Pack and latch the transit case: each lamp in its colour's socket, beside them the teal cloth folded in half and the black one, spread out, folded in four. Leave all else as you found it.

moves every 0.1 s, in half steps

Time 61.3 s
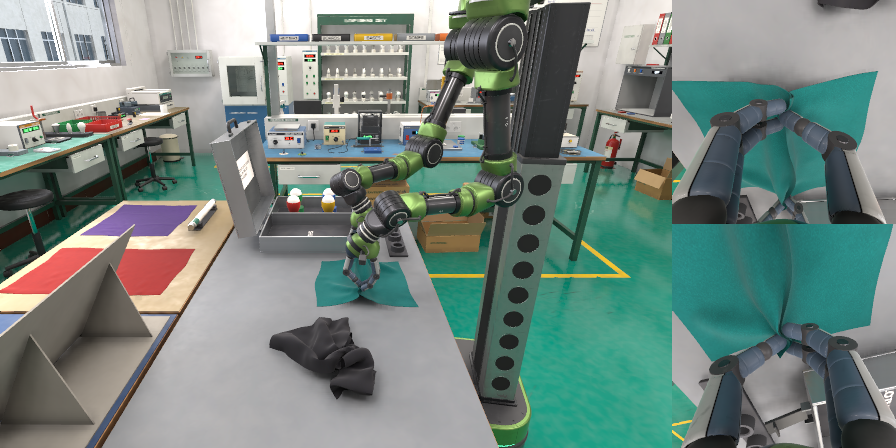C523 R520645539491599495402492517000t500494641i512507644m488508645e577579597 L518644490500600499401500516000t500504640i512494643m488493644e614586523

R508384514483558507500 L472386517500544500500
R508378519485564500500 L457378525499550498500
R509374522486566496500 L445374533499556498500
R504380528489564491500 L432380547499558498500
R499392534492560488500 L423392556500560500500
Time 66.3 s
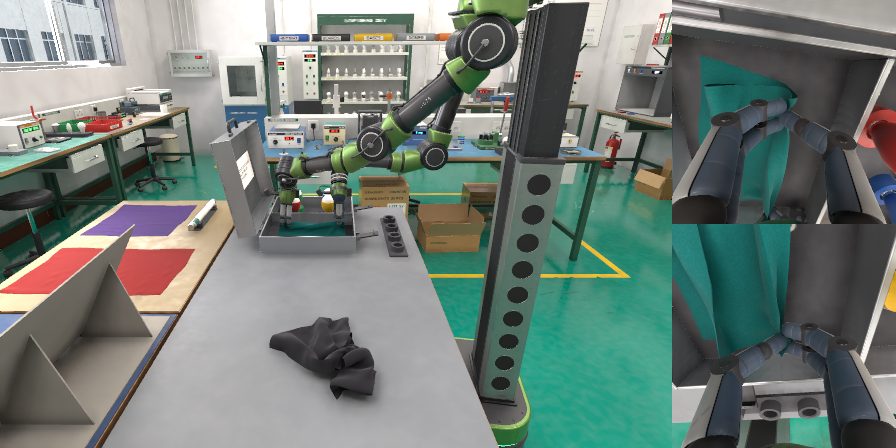C523 R502646601500600499500501600000t500494641i512507644m488508645e589586622 L452646601487599503496497600000t500503640i512494643m488494644e532559545

hold
R501506510
L502500499503500503500
hold
hold
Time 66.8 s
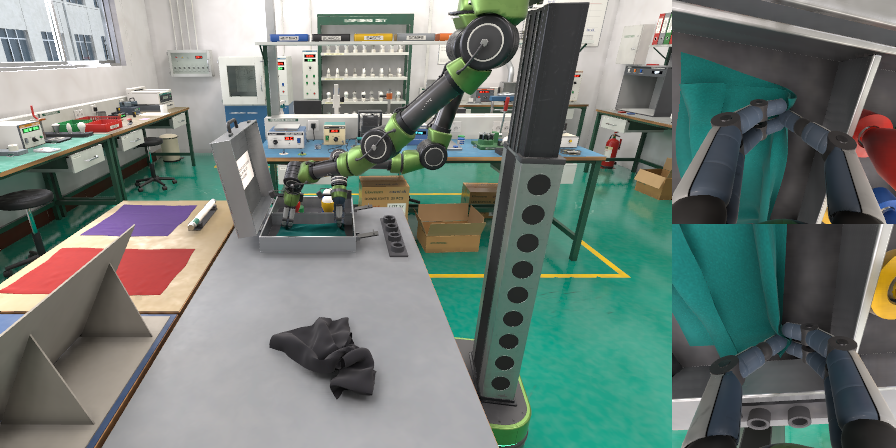C523 R502649605500600500500500600000t500494641i512507644m488508645e589586622 L452649604479598505494494600000t500503640i512494643m488494644e535561546

hold
hold
hold
R503498497 L505496496
hold
hold
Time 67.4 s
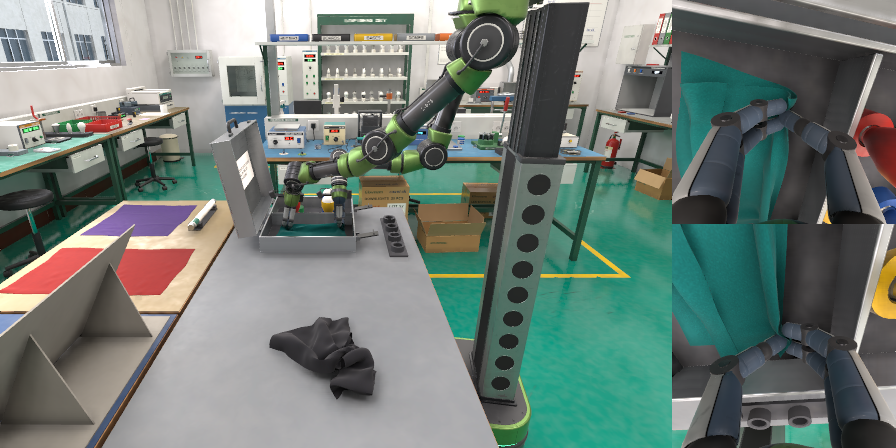C523 R502648604500600500500500600000t500494641i512507644m488508645e589586622 L453649604479598505494494600000t500503640i512494643m488494644e535562545

hold
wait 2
R501470475 L501468477
R500440452 L503438453
R501416433 L505414432
R503408424 L507408423
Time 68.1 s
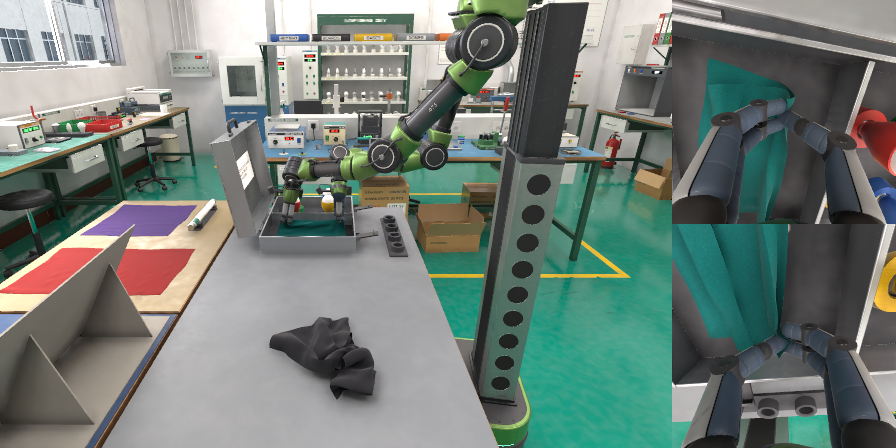C523 R502642599500600500500500600000t500494641i512507644m488508645e589586621 L453642599479598505494493600000t500503640i512494643m488494644e541568540

R504408422 L504406420
R502408422 L502408422
R500410423 L500408423
R502410422 L502410422
R502410422 L502410420
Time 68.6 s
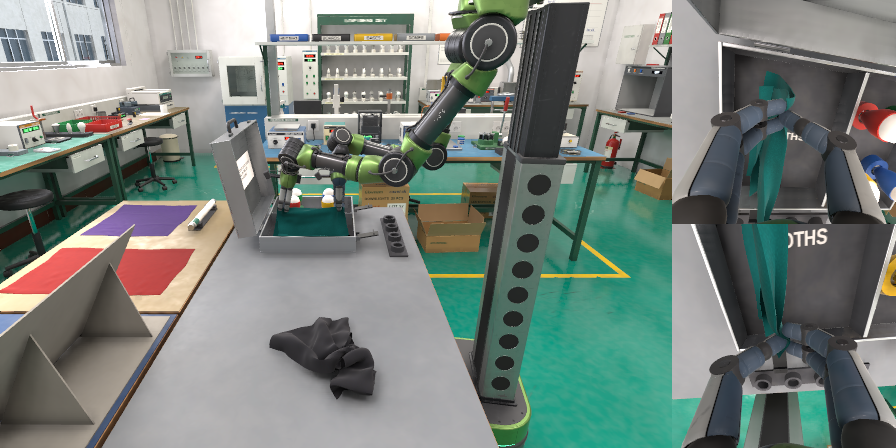C523 R502623583500600500500500600000t500494641i512507644m488508645e585585617 L453623584479598506494493600000t500503640i512494643m488494644e547574532

R503414426 L503414424
R503438445 L502436443
R504464470
hold
hold
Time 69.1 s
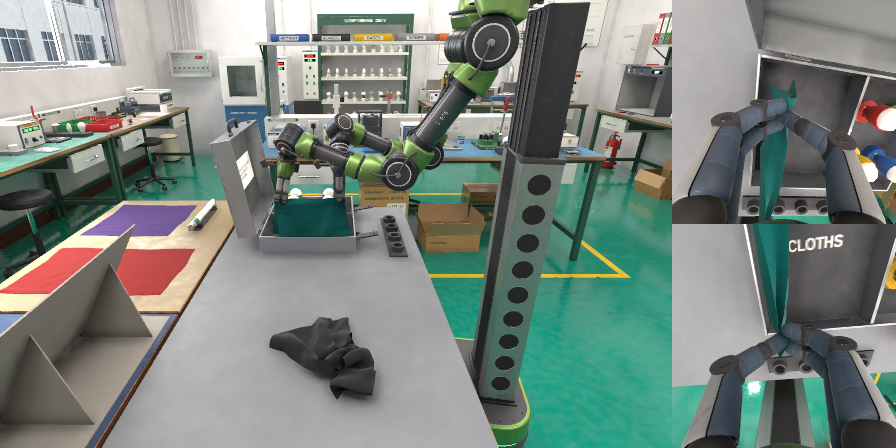C523 R502612573500600500500500600000t500494641i512507644m488508645e581584614 L453612573479598506494493600000t500503640i512494643m488494644e547575528

hold
hold
hold
hold
hold
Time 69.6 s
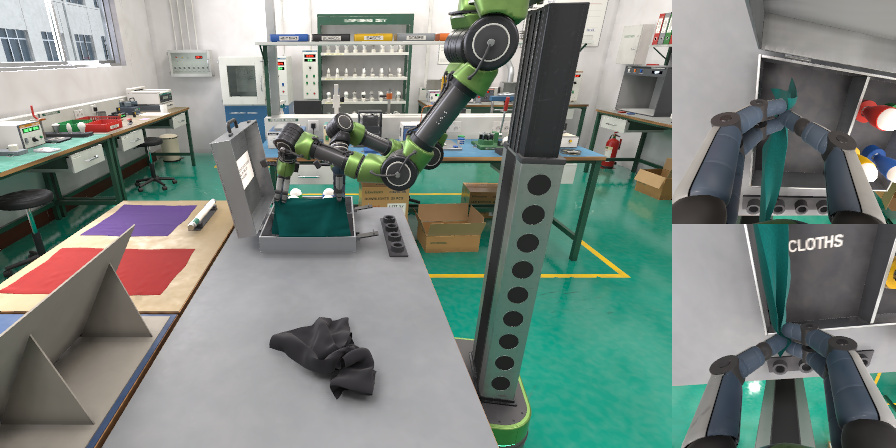C523 R502612573500600500500500600000t500494641i512507644m488508645e581584614 L453612573479598505494493600000t500503640i512494643m488494644e547575528

hold
hold
hold
hold
hold
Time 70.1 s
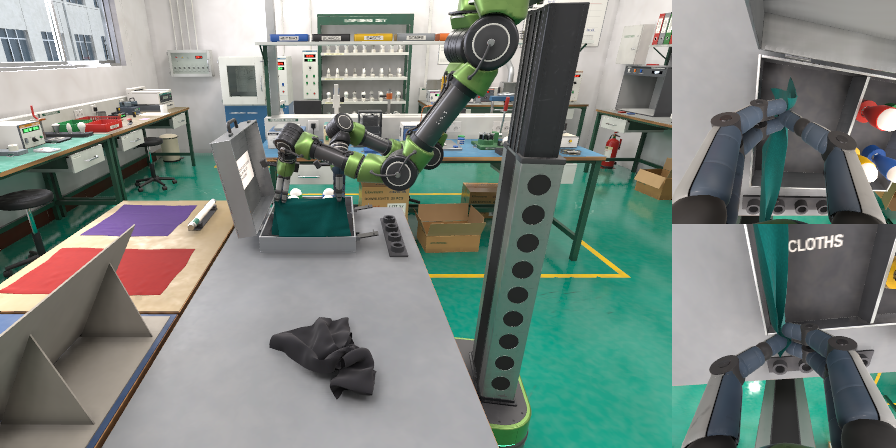C523 R502612573500600500500500600000t500494641i512507644m488508645e581584614 L453612573479598505494493600000t500503640i512494643m488494644e547575528

hold
hold
hold
hold
hold
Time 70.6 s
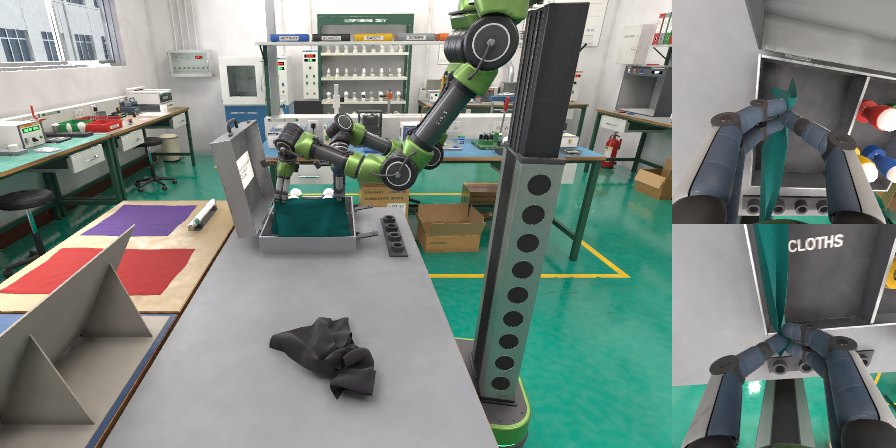C523 R502612573500600500500500600000t500494641i512507644m488508645e581584614 L453612573479598505494493600000t500503640i512494643m488494644e547575528

hold
hold
hold
hold
hold
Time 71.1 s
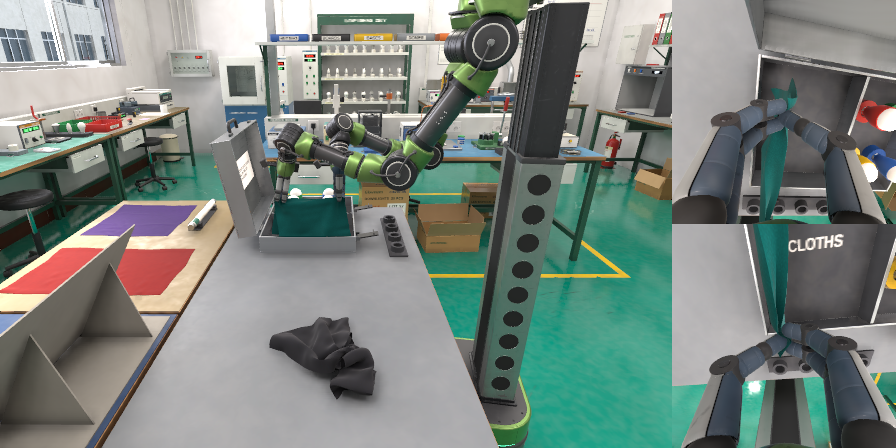C523 R502612573500600500500500600000t500494641i512507644m488508645e581584614 L453612573479598505494493600000t500503640i512494643m488494644e547575528

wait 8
R502496506 L504496505
R502486535 L502486535
R502476570 L502476570
R501478604 L502476606
R501486623 L503484624
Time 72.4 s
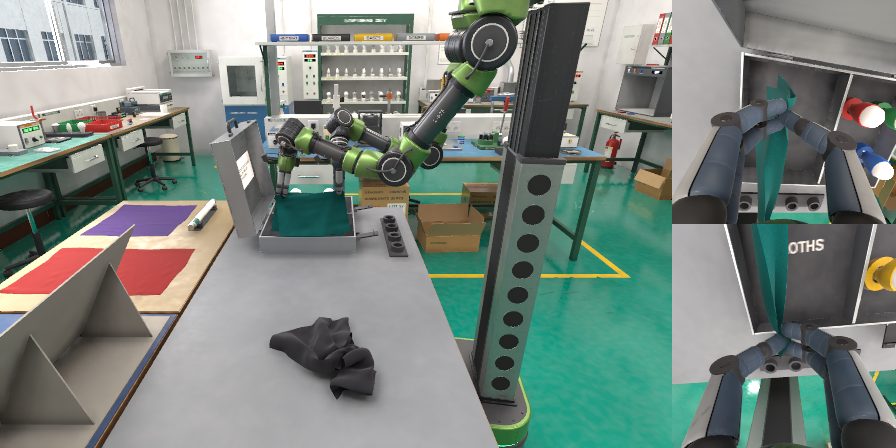C523 R502609584499600500500500600000t500494641i512507644m488508645e582584616 L453609584479598505494494600000t500503640i512494643m488494644e545573532

R503494630 L503492632
R502498629 L502496629
R504500612 L504498612
R503502589501502502500 L503502589
R503510562 L503510562
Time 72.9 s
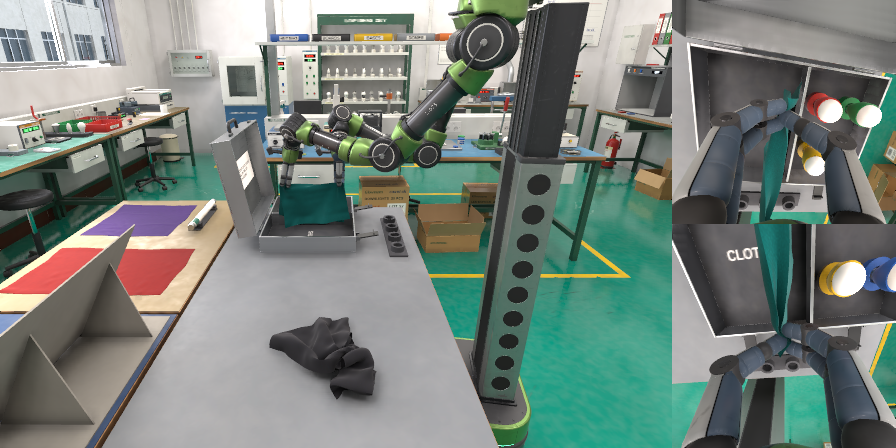C523 R502609607499600499500501600000t500494641i512507644m488508645e583585623 L453609607479598505494494600000t500503640i512494643m488494644e540567543

R502522537 L502522537
R502542499501498498500 L502540499
R502560464 L501558462
R502572437 L502572435
R501576425 L503576424
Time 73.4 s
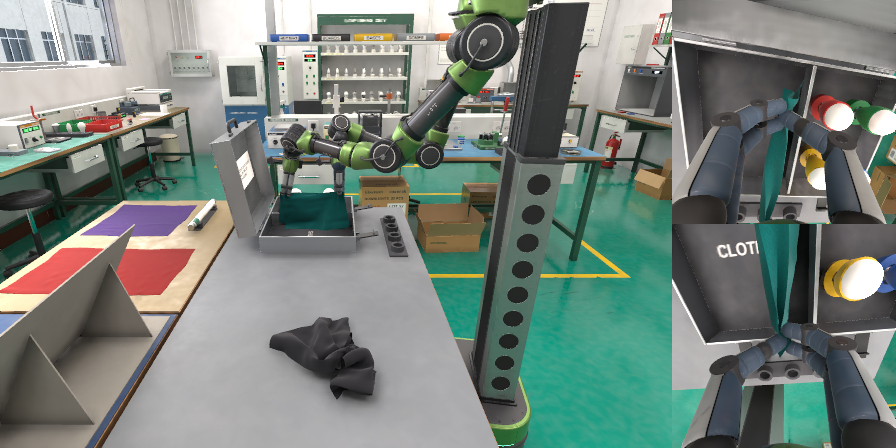C523 R502619604500600499500501600000t500494641i512507644m488508645e585585623 L453619605479598505494494600000t500503640i512494643m488494644e541567543

R503576424 L502578422
R503576426 L503576424
R504576428 L502576429
R503574430 L503574430
R503572432 L501570433
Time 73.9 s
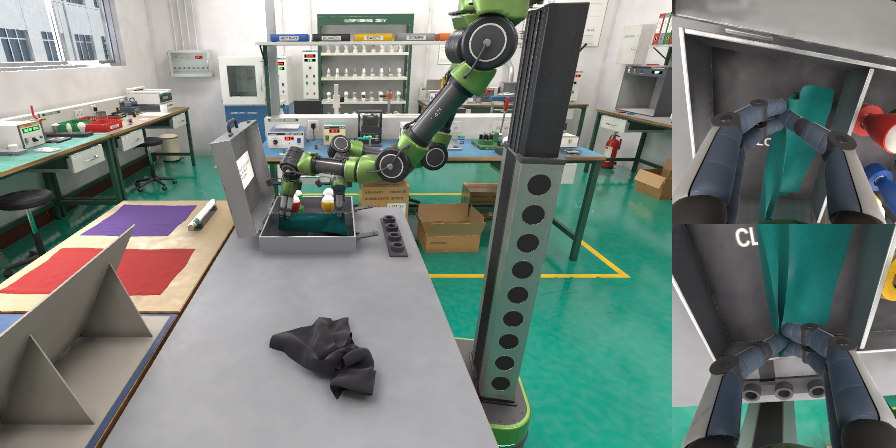C523 R502635590501600500500500600000t500494641i512507644m488508645e587586620 L453635590479598505494493600000t500503640i512494643m488494644e544572536

R501570433 L503570430
R503570432 L503570432
R502566437 L502566435
R503548453 L503548453
hold
